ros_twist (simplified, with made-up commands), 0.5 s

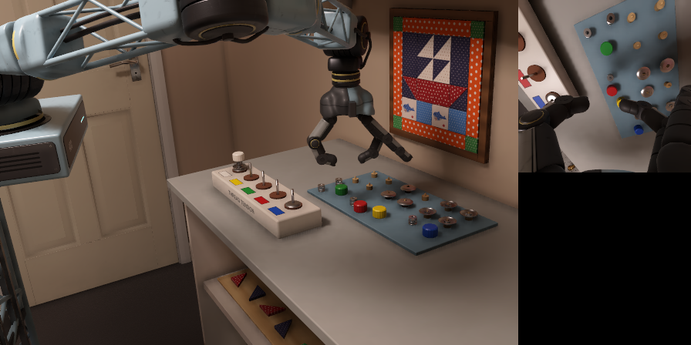R 737 43 119, -1 0 -100, 99 -14 -1, 47, tips 0 -36 158, 30 124 158, 0 34 160, -30 125 157. Base. Camera 351 -1066 541, 15 93 -35, 98 -19 -8

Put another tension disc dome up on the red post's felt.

twist: {linear: {x: 0.237, y: 0.044, z: -0.081}, angular: {x: 0.00, y: 0.00, z: -0.86}}
gripper: {position: 0.047}
thumb: {thumb_x: 0.000, thumb_y: 0.000, thumb_z: 0.000}
index: {index_x: 0.000, index_y: 0.000, index_z: 0.000}
middle: {middle_x: 0.000, middle_y: 0.000, middle_z: 0.000}
ring: {ring_x: 0.000, ring_y: 0.000, ring_z: 0.000}
cmd_vel: {linear: {x: 0.000, y: 0.000}, angular: {z: 0.000}}
